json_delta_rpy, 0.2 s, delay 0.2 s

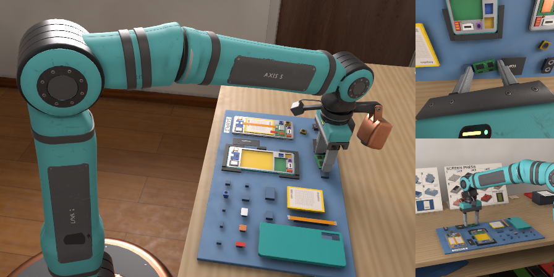R 609 254 31, 0 0 -100, -15 99 0, 55. Camera 400 -477 666, -8 77 -64, 99 11 2

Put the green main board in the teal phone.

{"arm": {"position": {"x": 0.0, "y": 0.5, "z": 0.1}, "rotation": {"roll": -0.1, "pitch": 0.1, "yaw": -0.1}, "grip": 0.46}}
